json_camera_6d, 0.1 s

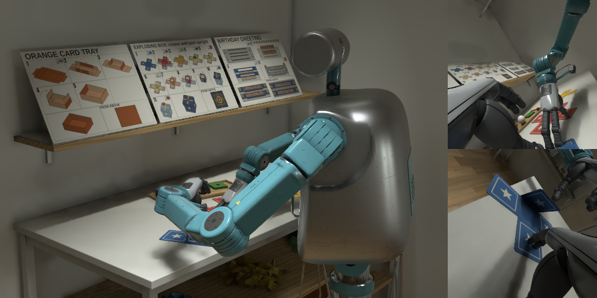R 21 235 2141, -12 92 37, -68 19 -70, 96, tips 15 -28 114, 22 121 114, 4 123 115. L -58 161 1994, 35 55 76, -9 83 -56, 65, tips 15 -10 125, 21 -89 126, 4 -89 125. Base. Camera 740, 1 -97 -24
{"right": {"position": [0.021, 0.235, 2.141], "rotation": [0.718, 0.337, -0.609, -0.685, 0.188, -0.704], "gripper": 0.096, "thumb": [0.015, -0.028, 0.114], "index": [0.022, 0.121, 0.114], "middle": [0.004, 0.123, 0.115]}, "left": {"position": [-0.058, 0.161, 1.994], "rotation": [0.933, -0.123, -0.337, -0.092, 0.825, -0.557], "gripper": 0.065, "thumb": [0.015, -0.010, 0.125], "index": [0.021, -0.089, 0.126], "middle": [0.004, -0.089, 0.125]}, "base": [0.000, 0.000, 0.000]}

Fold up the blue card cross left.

{"right": {"position": [0.022, 0.239, 2.143], "rotation": [0.724, 0.332, -0.605, -0.683, 0.216, -0.698], "gripper": 0.096, "thumb": [0.015, -0.028, 0.114], "index": [0.022, 0.121, 0.114], "middle": [0.006, 0.120, 0.117]}, "left": {"position": [-0.057, 0.179, 2.005], "rotation": [0.936, -0.127, -0.329, -0.040, 0.888, -0.458], "gripper": 0.081, "thumb": [0.015, 0.006, 0.123], "index": [0.021, -0.089, 0.125], "middle": [0.004, -0.090, 0.125]}, "base": [0.000, 0.000, 0.000]}
